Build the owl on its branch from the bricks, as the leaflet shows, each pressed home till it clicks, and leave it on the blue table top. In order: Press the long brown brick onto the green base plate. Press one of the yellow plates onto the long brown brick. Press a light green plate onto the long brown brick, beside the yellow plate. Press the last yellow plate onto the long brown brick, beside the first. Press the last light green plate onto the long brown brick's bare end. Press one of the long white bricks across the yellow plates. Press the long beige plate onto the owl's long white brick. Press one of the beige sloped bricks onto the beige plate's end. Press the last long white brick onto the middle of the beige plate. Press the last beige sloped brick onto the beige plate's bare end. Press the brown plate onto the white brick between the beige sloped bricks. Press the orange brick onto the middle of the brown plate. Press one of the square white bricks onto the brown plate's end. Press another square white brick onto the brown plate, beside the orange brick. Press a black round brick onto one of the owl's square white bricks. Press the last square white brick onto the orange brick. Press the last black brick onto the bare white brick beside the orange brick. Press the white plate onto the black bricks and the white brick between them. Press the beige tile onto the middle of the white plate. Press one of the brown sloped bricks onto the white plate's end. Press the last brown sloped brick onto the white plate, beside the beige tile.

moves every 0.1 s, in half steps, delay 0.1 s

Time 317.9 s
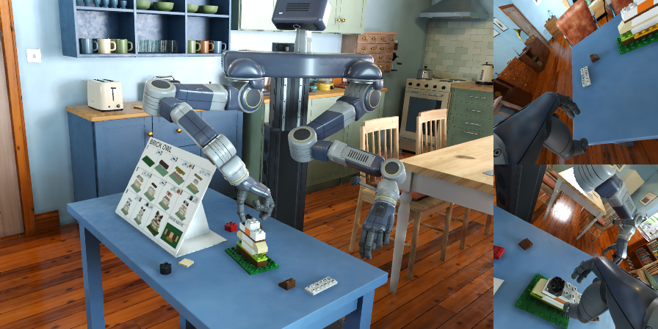C516 R508624548499600500592500540046t515516624i524577626m507577625r490541565l479540559e437548586 L592646540501600500553500585047t515484624i524423625m506423625r490460566l479461560e549585605

R443470482500534500500e474480550
R430492476502536499500e476496549
R425512475500538500500e480506544
R425522475500538500500e482514541
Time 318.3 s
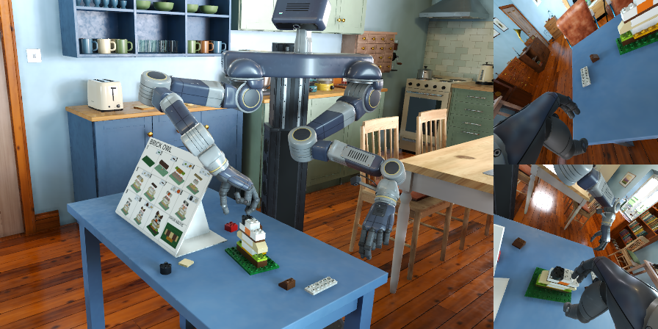C516 R495620544499600500599500515046t515516624i524577626m507577625r490540566l479540559e432543596 L592646540501600500553500585047t515484624i524423625m506423625r490460566l479461560e549585605

R427528475500538500500e485518537
R428532477498536501500e489516529
R431534478498536501500e489520529
R431536478498538501500e493522523
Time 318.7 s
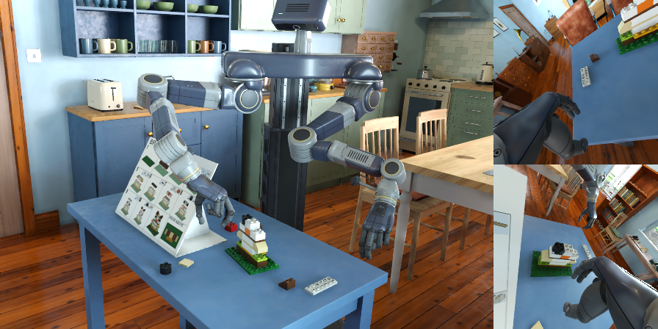C516 R478626538500600500599500486046t515516624i524577626m507577625r490540566l479540559e428546604 L592646540501600500553500585047t515484624i524423625m506423625r490460566l479461560e549585605

R431538478500538500500
R434540479500536500500
R434540479498536501500e497528515
R437542479498536501500e500526507
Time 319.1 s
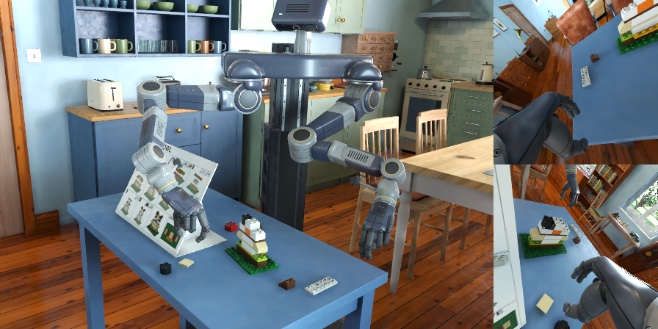C516 R463635533500600500591500459046t515516624i524577626m507577625r490540566l479540559e427552609 L592646540501600500553500585047t515484624i524423625m506423625r490460566l479461560e549585605

R445538481498532501500e501526502
R454534485498528501500e501524502
R466524490498522501500
R478518494500514500500
